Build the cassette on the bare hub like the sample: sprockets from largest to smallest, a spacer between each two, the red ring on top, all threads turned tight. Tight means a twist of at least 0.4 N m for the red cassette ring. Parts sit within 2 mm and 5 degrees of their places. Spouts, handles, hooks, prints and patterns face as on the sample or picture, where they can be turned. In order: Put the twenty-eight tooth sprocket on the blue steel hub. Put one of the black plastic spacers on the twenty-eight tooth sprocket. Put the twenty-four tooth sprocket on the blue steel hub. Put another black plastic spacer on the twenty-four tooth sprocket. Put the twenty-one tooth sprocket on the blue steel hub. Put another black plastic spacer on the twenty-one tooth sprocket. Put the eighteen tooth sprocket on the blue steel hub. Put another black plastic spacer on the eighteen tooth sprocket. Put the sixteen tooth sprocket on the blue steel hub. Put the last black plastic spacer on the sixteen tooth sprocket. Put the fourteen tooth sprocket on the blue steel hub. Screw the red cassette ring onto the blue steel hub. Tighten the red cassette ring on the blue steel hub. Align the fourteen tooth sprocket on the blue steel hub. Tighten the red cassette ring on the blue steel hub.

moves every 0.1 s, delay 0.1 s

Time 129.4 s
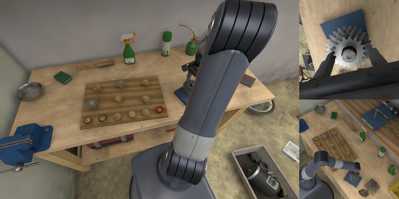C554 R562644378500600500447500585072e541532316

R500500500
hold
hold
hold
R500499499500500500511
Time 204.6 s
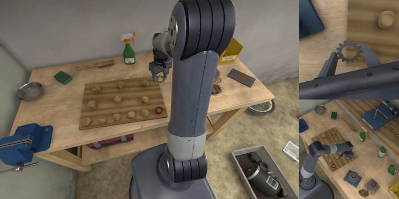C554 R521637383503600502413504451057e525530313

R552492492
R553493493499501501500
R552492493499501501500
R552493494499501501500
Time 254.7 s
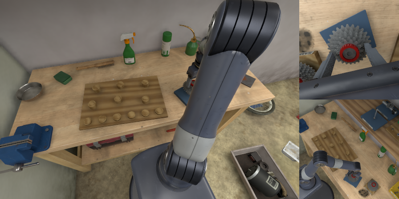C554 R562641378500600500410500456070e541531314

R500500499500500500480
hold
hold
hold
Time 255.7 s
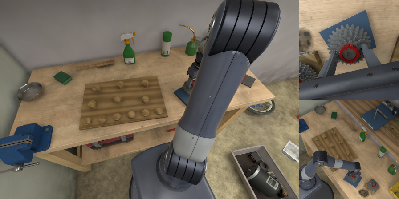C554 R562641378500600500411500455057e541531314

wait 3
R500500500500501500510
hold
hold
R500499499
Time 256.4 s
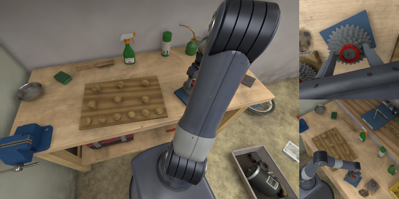C554 R562641378500600500410500456067e541531314

hold
hold
R500500500500500500480
hold
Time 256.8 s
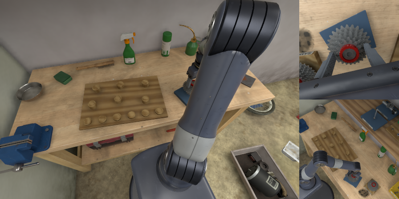C554 R562641378500600500410500456065e541531314

hold
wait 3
R500499499500499500500
R500499499500498500500
R500499499500496500500
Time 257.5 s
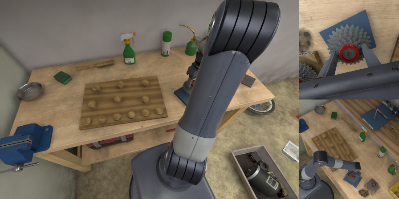C554 R562641378500600500410500456057e541531314

R500499499500495500500
hold
R500499499500501500500
hold
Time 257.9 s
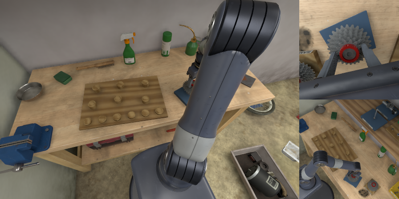C554 R562641378500600500411500453057e541531314

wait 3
R500499499500502500510
R500499499500502500508
R500496499
R500493500
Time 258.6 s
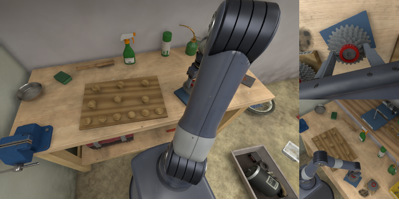C554 R562641378500600500411500455067e541531314

R500494500
hold
hold
R500500499500500500465
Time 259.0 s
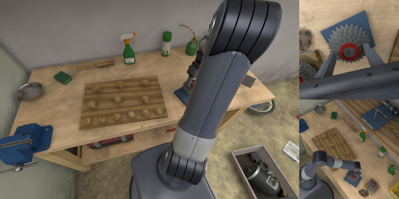C554 R562639378500600500411500455065e541531313

hold
hold
hold
R500499500
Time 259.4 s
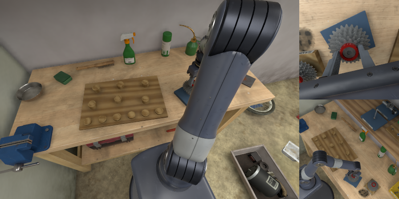C554 R562639378500600500411500455040e541531313

hold
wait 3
R500499500500508500500
R500499500500516500500
R500499500500519500500
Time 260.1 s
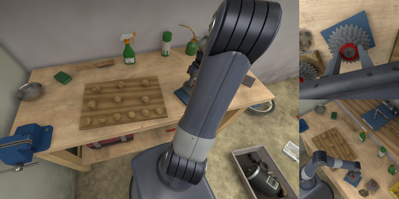C554 R562639378500600500407500462040e541531313

R500499500500519500500
R500499500500519500500
R500499500500520500500
R500499500500519500500
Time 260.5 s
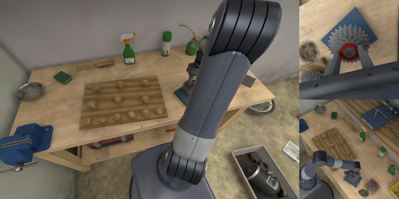C554 R562639378500600500401500490040e541531313

R501499500500518500500
R501499500500511500500
R501499500500504500500
hold
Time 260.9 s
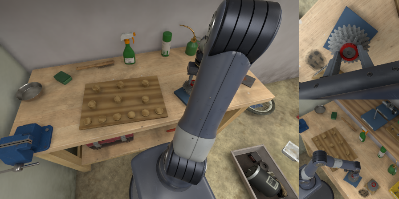C554 R562639378500600500401500510040e541531313

hold
R500500500500504500500
R500500500500509500500
R501501500500511501500
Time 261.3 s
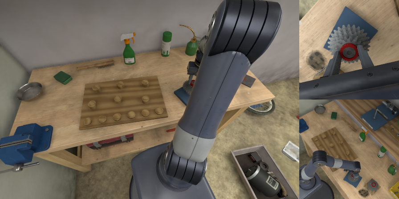C554 R562639378500600500401500515040e541531313

R501501500500513501500
R501501500500517501500
R501501500500521501500
R501501500500523501500
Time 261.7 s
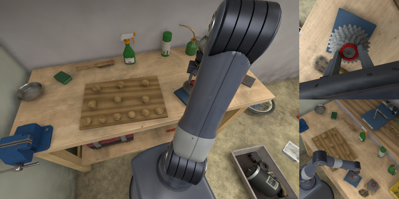C554 R562640378501600500407501537040e541531314

R501501500500523501500
R501501500500524501500
R501501500500524501500
R501501500500524501500
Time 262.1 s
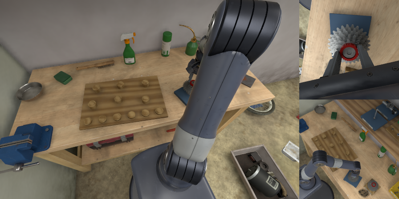C554 R562640378501600500425501566040e541531314

R501501500500524501500
R501501500501524501500
R501501500501524501500
R501501500501524501500
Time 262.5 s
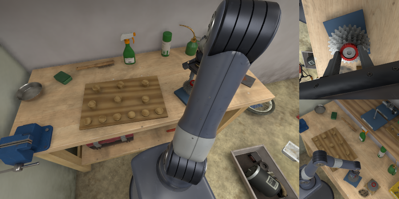C554 R562640378501600499452501588040e541531314

R501501500501524501500
R501501500501525501500
R501501500501523501500
R501501500501515501500
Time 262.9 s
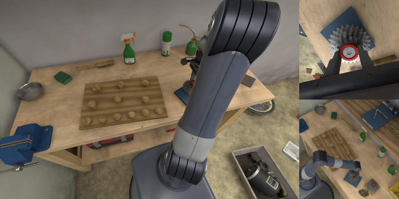C554 R562640378501600499484501599040e541531314

hold
hold
R501501500501508501500
R501501500501514501500
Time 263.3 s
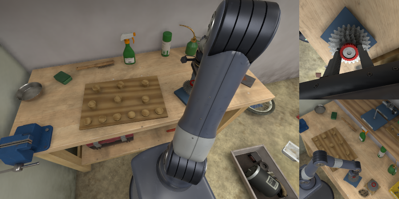C554 R562640378501600499493501600040e541531314

R501501500501517501500
R501501500501516501500
R501501500501511501500
hold
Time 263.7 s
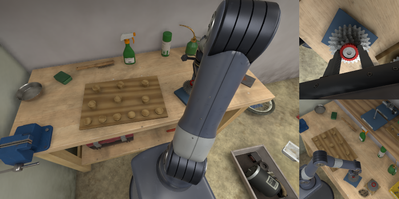C554 R562640378500600499513501599040e541531314

hold
R501500499501502500514
R501498499
R501493499
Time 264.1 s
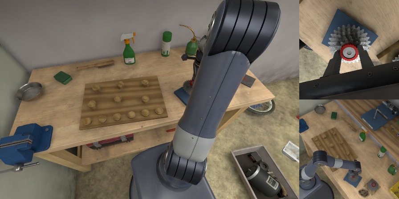C554 R562639378500600499515501599047e541531314

R500486499
R500476500
R500467499
R500463499
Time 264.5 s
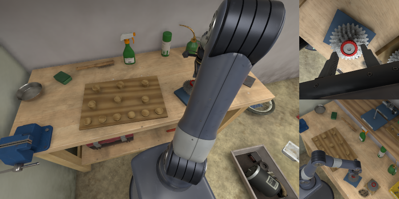C554 R562632378500600500516500599054e539529309

R500464499
R500472499
R500482499
R500491500
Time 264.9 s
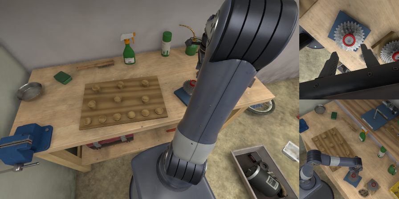C554 R562618378500600500516500599054e538527304

R500497500
hold
hold
hold
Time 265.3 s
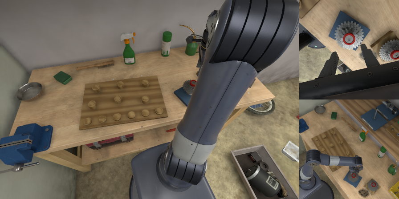C554 R562617378500600500516500599054e538527304

hold
hold
hold
hold
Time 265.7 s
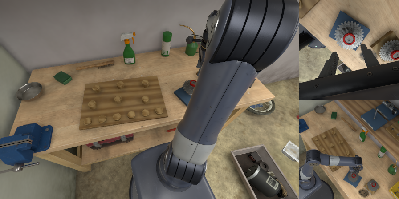C554 R562617378500600500516500599054e538527304

hold
hold
hold
hold
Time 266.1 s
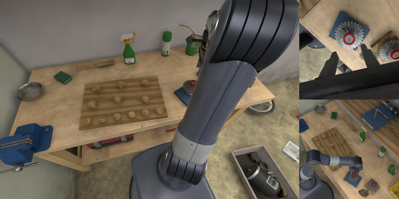C554 R562617378500600500516500599054e538527304

done
